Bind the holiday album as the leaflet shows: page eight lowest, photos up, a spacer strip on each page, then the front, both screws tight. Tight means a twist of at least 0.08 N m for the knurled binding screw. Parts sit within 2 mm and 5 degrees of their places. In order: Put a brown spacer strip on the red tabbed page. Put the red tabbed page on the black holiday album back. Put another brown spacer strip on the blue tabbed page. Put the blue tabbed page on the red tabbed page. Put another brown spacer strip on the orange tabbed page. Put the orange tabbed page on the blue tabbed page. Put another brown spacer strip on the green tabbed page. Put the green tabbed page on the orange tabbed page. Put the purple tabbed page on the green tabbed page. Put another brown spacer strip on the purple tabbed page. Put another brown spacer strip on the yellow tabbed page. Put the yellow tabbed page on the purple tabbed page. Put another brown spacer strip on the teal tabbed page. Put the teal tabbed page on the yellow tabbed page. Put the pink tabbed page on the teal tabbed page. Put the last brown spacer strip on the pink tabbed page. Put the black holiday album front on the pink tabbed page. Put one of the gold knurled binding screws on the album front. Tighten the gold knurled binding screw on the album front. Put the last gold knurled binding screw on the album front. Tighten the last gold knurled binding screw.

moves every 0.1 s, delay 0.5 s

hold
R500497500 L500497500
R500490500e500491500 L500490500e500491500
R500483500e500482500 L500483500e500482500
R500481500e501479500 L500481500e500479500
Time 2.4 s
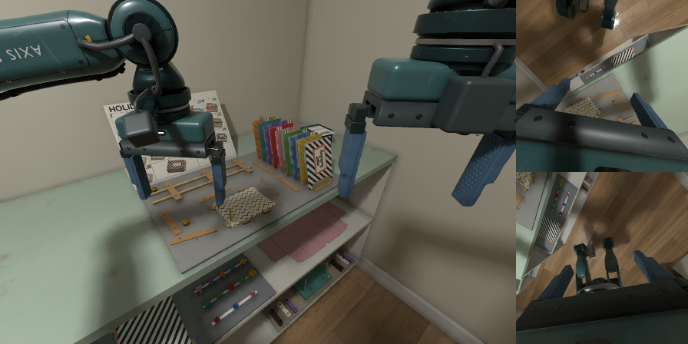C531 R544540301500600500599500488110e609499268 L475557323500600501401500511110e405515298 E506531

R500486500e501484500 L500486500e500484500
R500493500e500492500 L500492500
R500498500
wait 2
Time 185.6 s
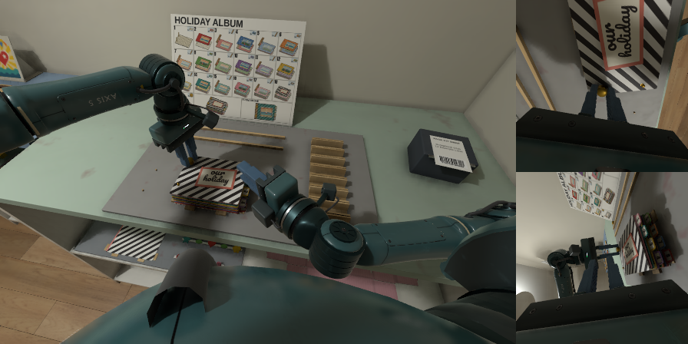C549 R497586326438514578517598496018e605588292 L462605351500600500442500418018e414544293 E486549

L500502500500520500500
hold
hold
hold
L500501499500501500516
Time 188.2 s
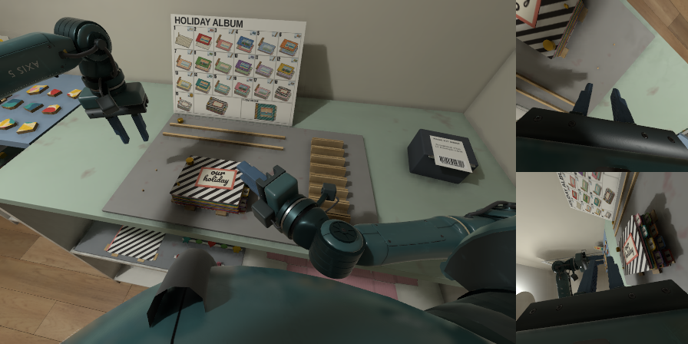C549 R497587326438514578517598496018e605588292 L429593357501600501402501480034e403538286 E486549

hold
hold
hold
hold
hold
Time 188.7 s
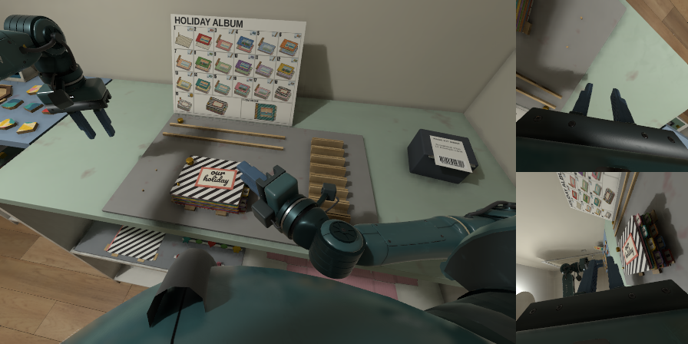C549 R497587326438514578517598496018e605588292 L408593361501600501402501480034e402539285 E486549

L501501501
hold
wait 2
L499500499
L498500499 B500500499
L498500498500499500500 B500500498
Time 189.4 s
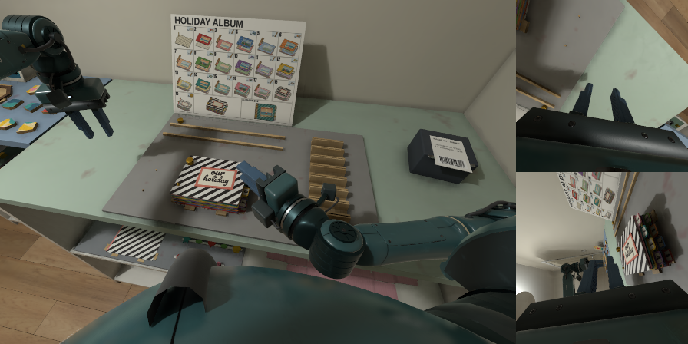C549 R497587326438514578517598496018e605588292 L408593361500600501402500480034e402539286 E486549

L497500498 B500501496
L496500497500499500500 B500501495
L495500496500499500500 B500501494
L494500495500498500500 B500501493
L493500494 B500501492
L492500493500498500500 B500501490
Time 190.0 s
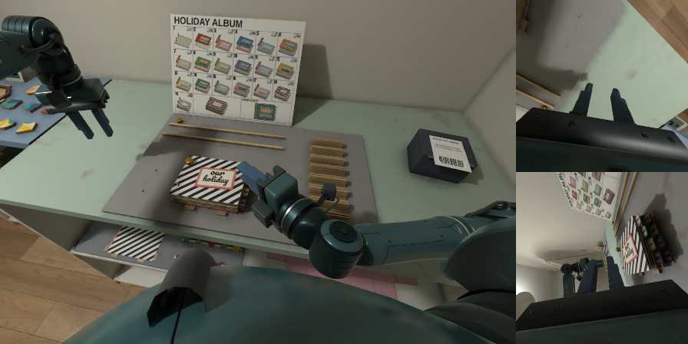C549 R497587326438514578517598496018e605588292 L408593361500600501402500479034e402539285 E486549

L492500493500498500500 B500501489
L491500492500498500500 B500502488
L490500491500497500500 B500502488
L489500490500497500500 B500502487
L489500489500497500500 B500502485
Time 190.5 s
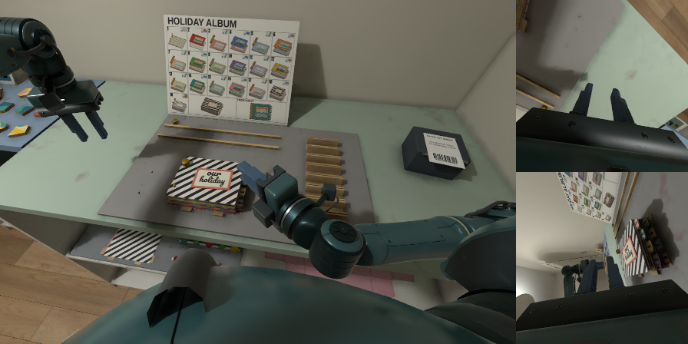C549 R497587326438514578517598496018e605588292 L405593358500600501403500477034e399539283 E486549

L488500488500497500500 B500502484
L487500488500497500500 B501502483
L487500487500496500500 B501502482
L487500486500496500500 B500503482
L486500485500496500500 B500503481
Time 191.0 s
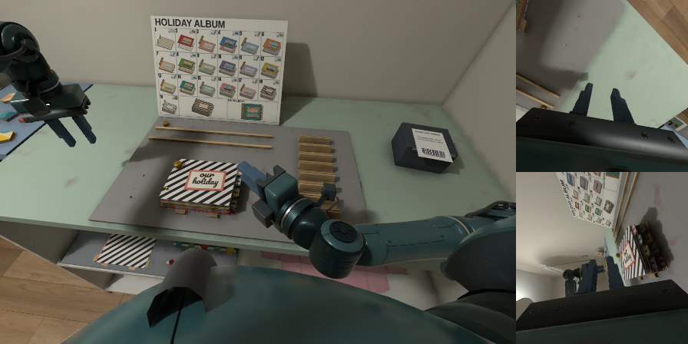C549 R497587326438514578517598496018e605588292 L400593354500600501404500472034e394539278 E486549

L485499484499496500500 B500503480
L486500484499496500500 B500503479
L486500483500496500500 B500503479
L485500481500495500500 B500503478
L485500481500495500500 B500503478
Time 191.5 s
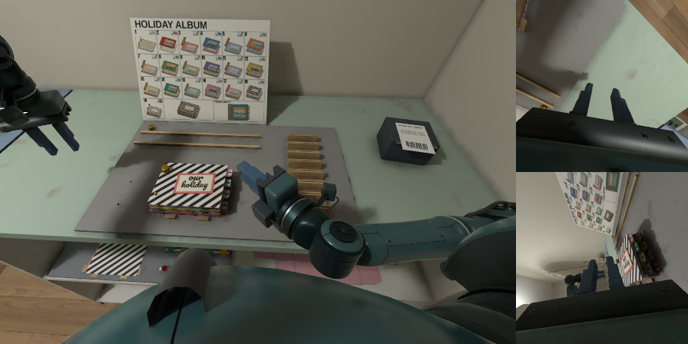C549 R497587326438514578517598496018e605588292 L393593347500600501406500466034e387539271 E486549

L486500481500496500500e490496482 B500503477
L485500480500496500500 B500503476
L486500480500495499500 B501503476
L486500479500495499500 B501503476
L486500479499495500500 B500503476
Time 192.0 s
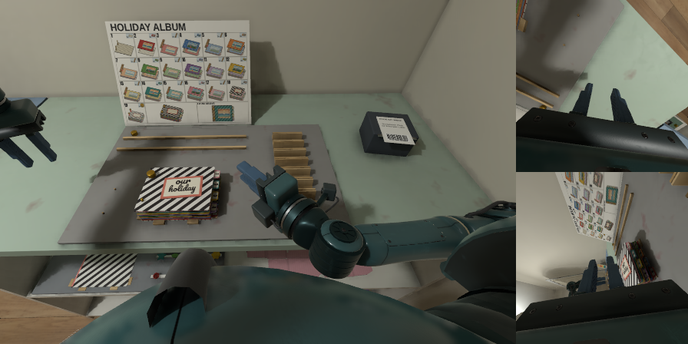C549 R497587326438514578517598496018e605588292 L385593338500600501409500458034e381539262 E486549

L486500478499495500500 B500503475
L486500477500495500500 B500504475
L487500477500495500500 B500504475
L487500477500495500500 B500503475
L488499477500495500500 B500503475
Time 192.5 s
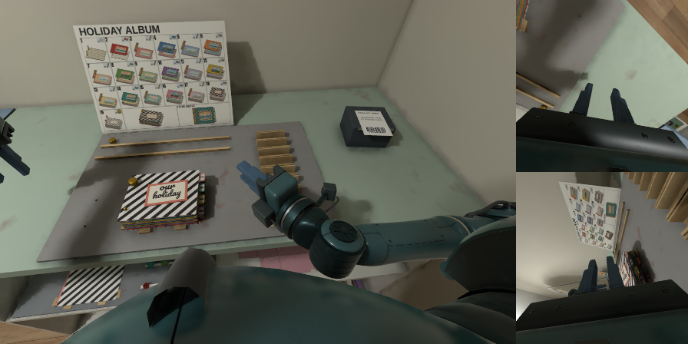C549 R497586326438514578517598496018e605588292 L377593327500600501413501451034e375538251 E486549

L489499477500495500500 B500504475
L489500476500495500500 B500504475
L489500476500495500500 B501503476
L490500477499495500500 B501503476
L490500478499495500500 B500503476
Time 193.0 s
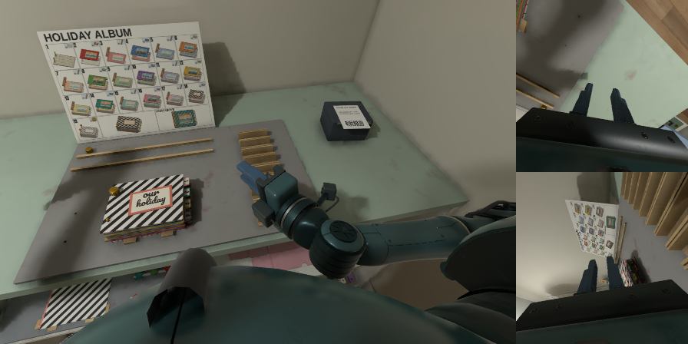C549 R497586326438514578517598496018e605588292 L369593315500600501418500442034e372539239 E486549

L490500477500495500500 B500503476
L492500476500496500500 B500503477
L493500478500496500500 B500503477
L493501478500496500500 B500503478
L493500478500496500500 B500503479
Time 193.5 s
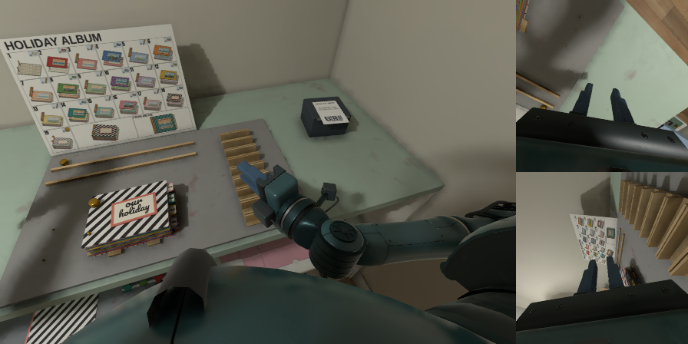C549 R497586326438514578517598496018e605588292 L363592302500600501424500435034e370539226 E486549

L494500479500495500500 B500503479
L495500480500496500500 B500503480
L495500481499496500500 B501503480
L495500481499496499500 B501503481
L496500482500496499500 B500503482
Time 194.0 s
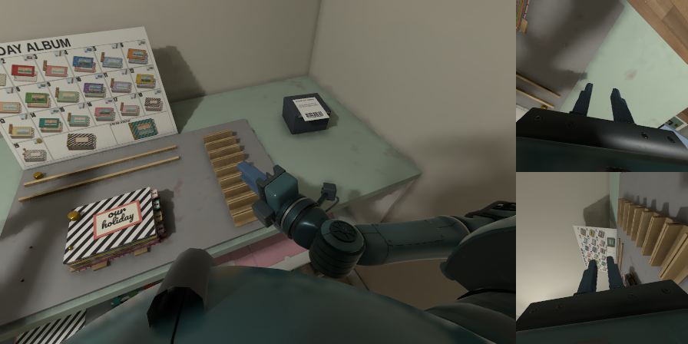C549 R497586326438514578517598496018e605588292 L359593289499600501430500429034e370540214 E486549

L496500482500497500500 B500502483
L497500483500497500500 B500502484
L497500485500497500500 B500502485
L497500486500497500500 B500502486
L498500487500498500500 B500502487
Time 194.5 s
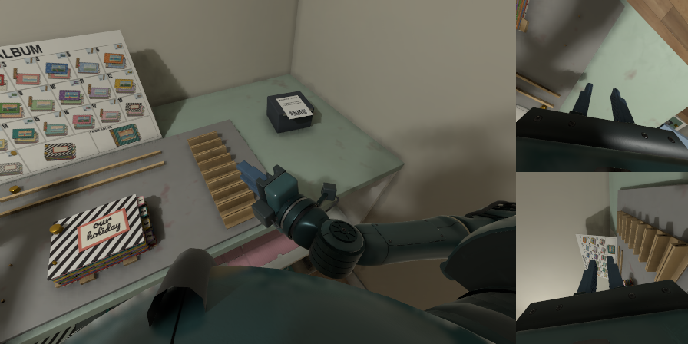C549 R497586326438514578517598496018e605588292 L356593278500600500436500423034e372541205 E486549

L498500488500498500500 B500502488
L498500489500498500500 B500501489
L498500490500498500500 B500501491
L499500491500498500500 B500501492
L499500492500498500500 B500501492
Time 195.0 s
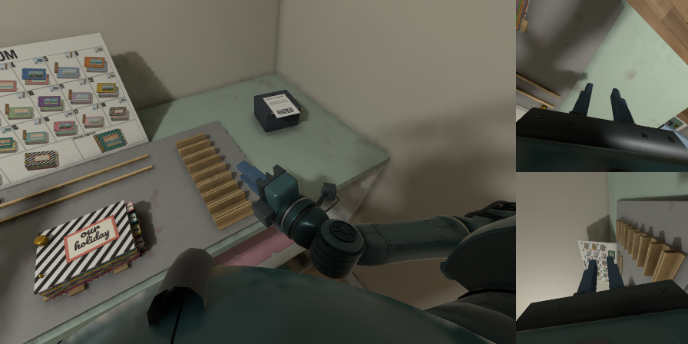C549 R497586326438514578517598496018e605588292 L354593270500600501440500420034e374542197 E486549

L499500494 B500501493
L500500495500499500500 B500501495
L500500496 B500501496
L500500497
hold
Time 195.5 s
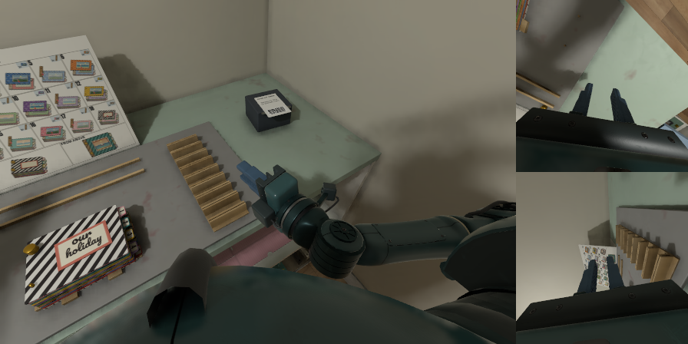C549 R497586326438514578517598496018e605588292 L353593264500600501443500418034e376542192 E486549

hold
hold
E506500
E527499
E559497
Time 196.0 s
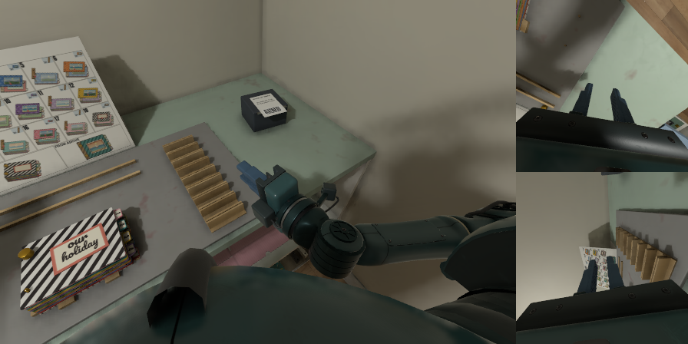C549 R497586326438514578517598496018e605588292 L353593261500600501445501417034e377542189 E486549

E593495
E619493
E630492
E625492
E605494
E571496
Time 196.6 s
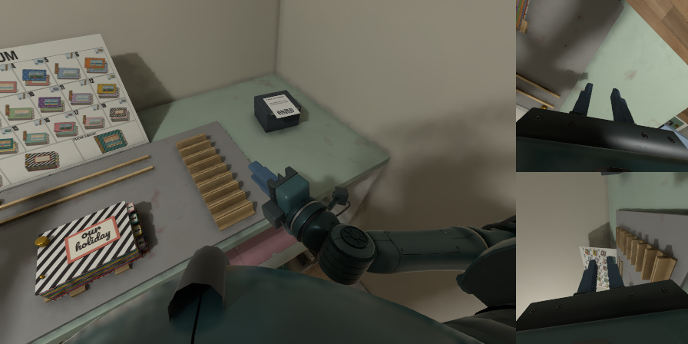C549 R507586326446514583517598495018e610588282 L356593275500600501437501422034e374542202 E491548

hold
hold
hold
hold
hold
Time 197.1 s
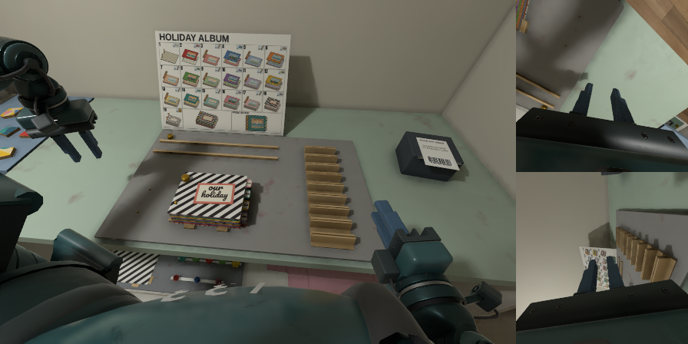C546 R562587306507514599510598486018e619589208 L412593355500600501403501475034e382543285 E528546

hold
L501501502500500500497
L508504510500501500497
L517508521500502500500
L525512530500503500500
L529514536500504500500
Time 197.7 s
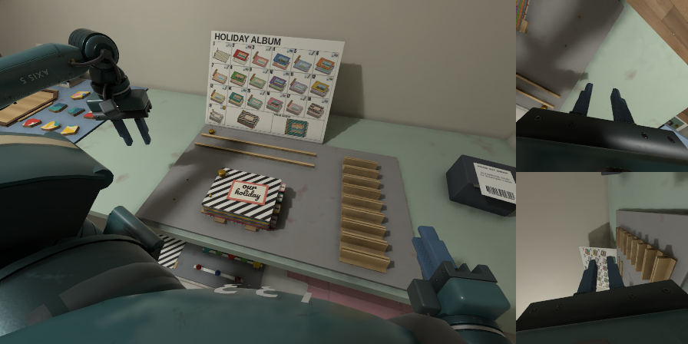C546 R572587297520514597508598484018e615589193 L429594366500600501401501488034e390543301 E536546

L532514539500505500500
L533515540500505500500
L533516541501505500500
L533516541501505500500
L532515540501504500500e544504532
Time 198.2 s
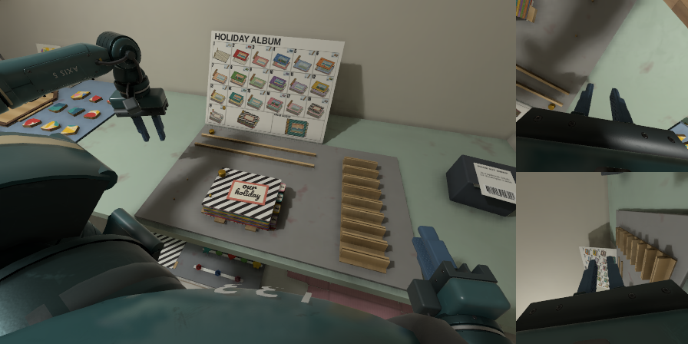C546 R572587297520514597508598484018e615589193 L437597376501600501400501492031e395542310 E536546

L530513537501504500500e546503529
L525510532501504500500
L520508525501503500500
L511505515
L505502507
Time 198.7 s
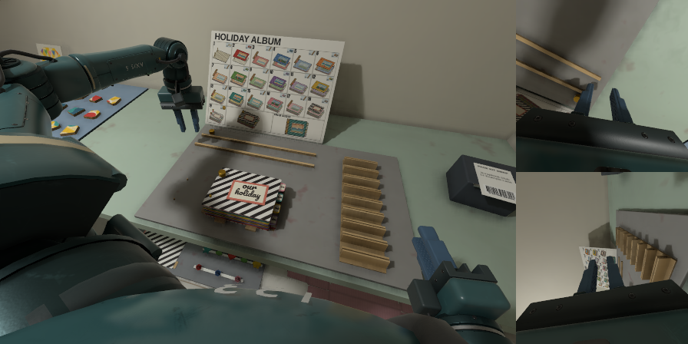C546 R572587297520514597508598484018e615589193 L455606398501600500400501501031e415544331 E536546

hold
hold
hold
hold
hold
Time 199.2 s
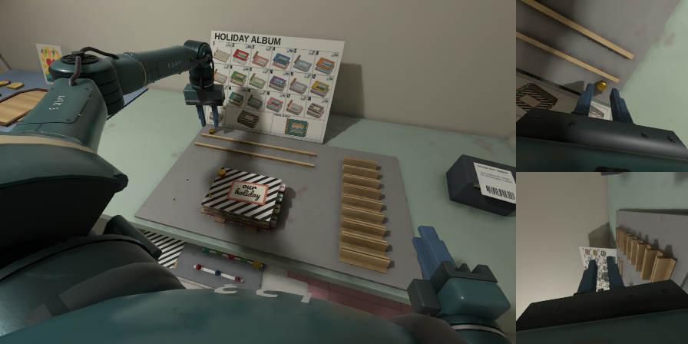C546 R572587297520514597508598484018e615589193 L465610411501600500400501506031e435546342 E536546

hold
L500508500
L500516500
L500518500
L500514500
L500510500
L500506500
hold
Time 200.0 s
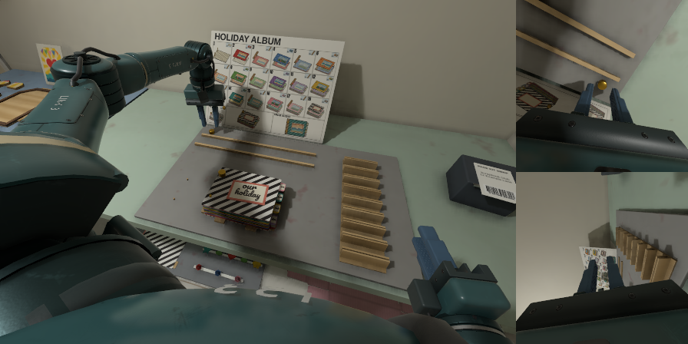C546 R572587297520514597508598484018e615589194 L466612411501600501400501506031e436547342 E536546

hold
L499501500500500500469
hold
hold
hold
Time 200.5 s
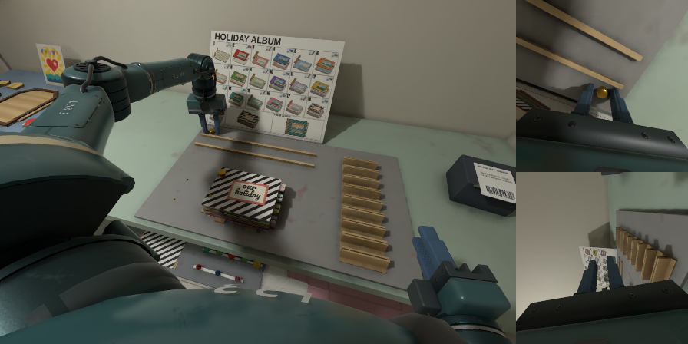C546 R572587297520514597508598484018e615589193 L466618411501600501400501506031e437549342 E536546

L501501500
hold
hold
L501495500
L501489499
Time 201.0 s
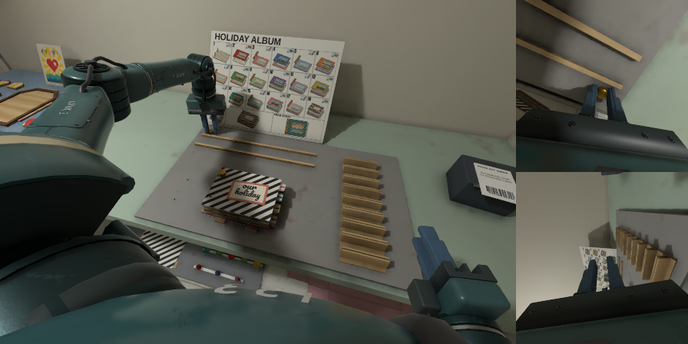C546 R572587297520514597508598484018e615589194 L465618411501600501400501506018e437549342 E536546

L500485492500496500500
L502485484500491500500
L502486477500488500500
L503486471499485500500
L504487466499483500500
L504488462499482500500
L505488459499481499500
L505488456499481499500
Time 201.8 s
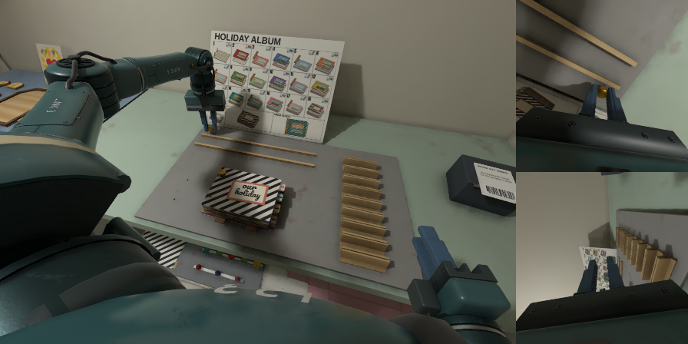C546 R572587297520514597508598484018e615589193 L466613407501600501400501499018e432547341 E536546

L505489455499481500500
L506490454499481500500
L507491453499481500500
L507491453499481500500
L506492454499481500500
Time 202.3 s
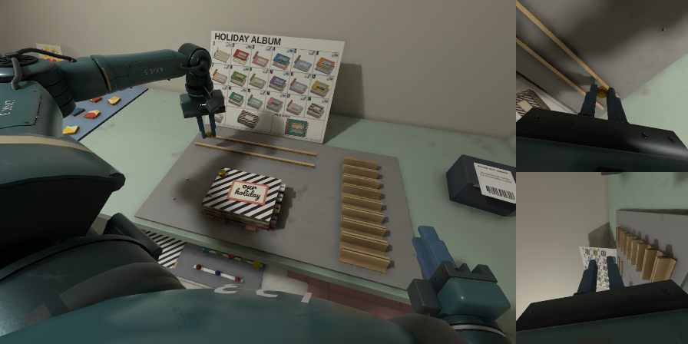C546 R572587297519514597508598484018e615589193 L468606389501600501405501468019e417544333 E536546

L507494455499481500500
L507496457499481500500
L507498460499481500500
L507500463499482500500
L507501467499484500500
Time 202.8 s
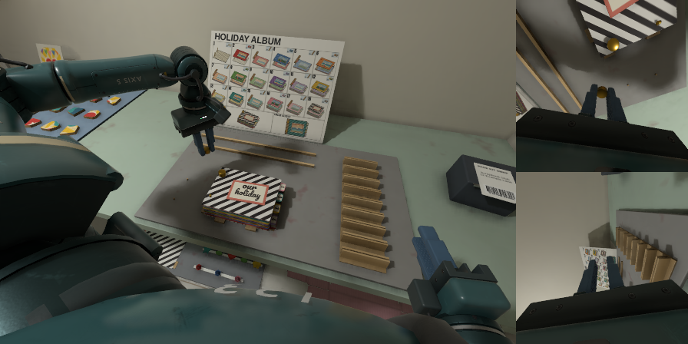C546 R572587297520514597508598484018e615589193 L471601364500600501422501437018e407543324 E536546

L506502473500487499500
L505502480500486499500
L503502489499473500500
L501501497499459500500
L500500500500452500500
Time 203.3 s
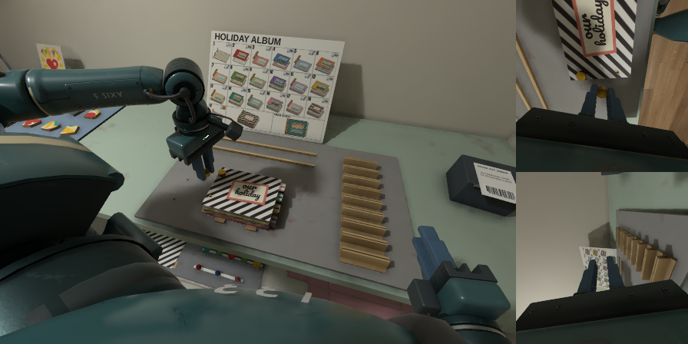C546 R572587297520514597508598484018e615589193 L475599341500600501449501414018e402542320 E536546

L500500500500450500500
L500500500500450500500
L500500500500450500500
L500500500500450500500
L500500500500450500500
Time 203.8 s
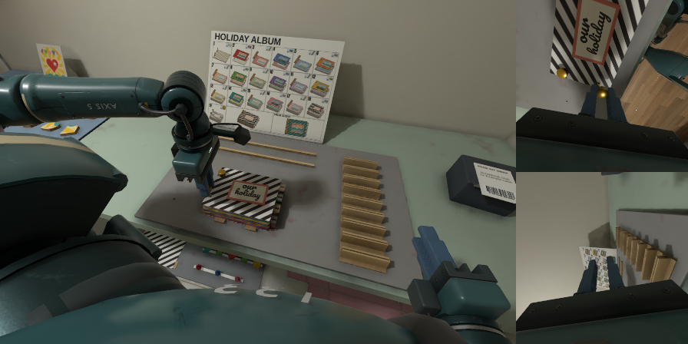C546 R572587297520514597508598484018e615589193 L477600332501600500492500400018e402543320 E536546

L500500500500450500500
L500500500499452500500
L500500500499465500500
L500500500500480500500
L500500500500490501500
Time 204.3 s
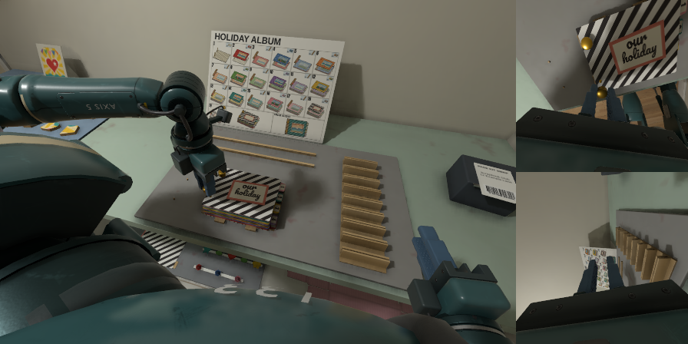C546 R572587297520514597508598484018e615589194 L477600332501600501576500435018e402543320 E536546

L500500500500496500500
L500500500500499500500
hold
L500500500500500500500
hold
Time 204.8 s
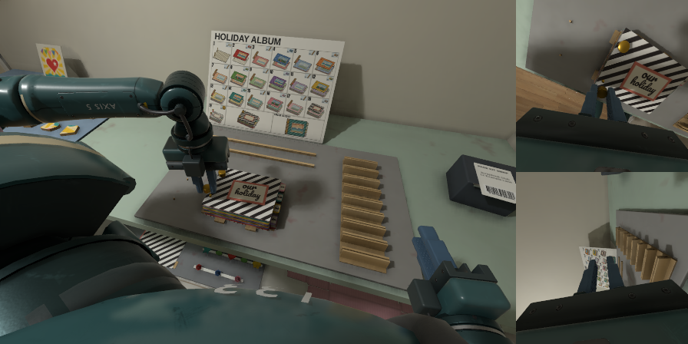C546 R572587297520514597508598484018e615589193 L477600332501600500600499500018e402543319 E536546

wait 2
L501506503
L501512506
L501512505
L500509502
R500500500 L500507501
L500506500
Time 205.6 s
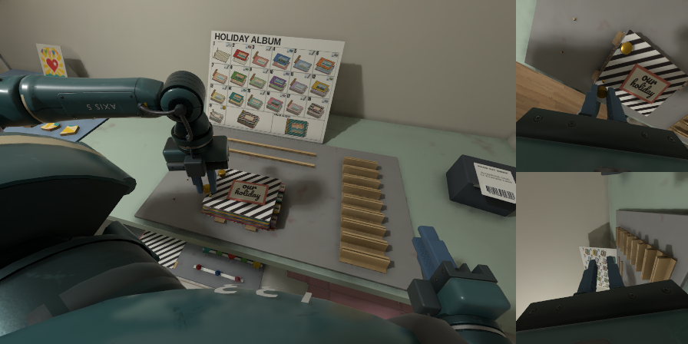C546 R572587297520514597508598484018e615589193 L477600332501600500600499504018e402543320 E536546

L500504500
L500503500
L500502500
hold
hold
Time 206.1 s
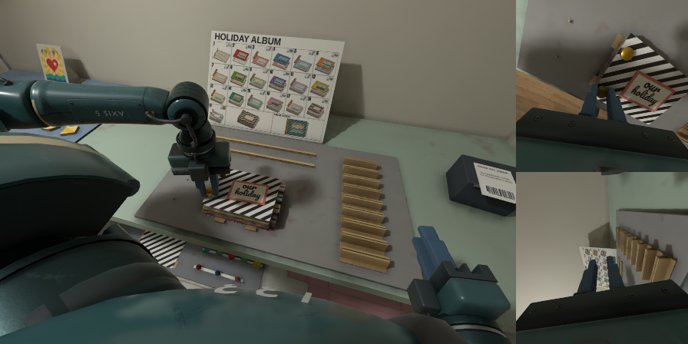C546 R572587297520514597508598484018e615589194 L477605334501600500600499504018e403543321 E536546

hold
L500501500500507500500
L500502500500518500500
L500502500500534500500
L500502500500548499500
L500502500500554499500
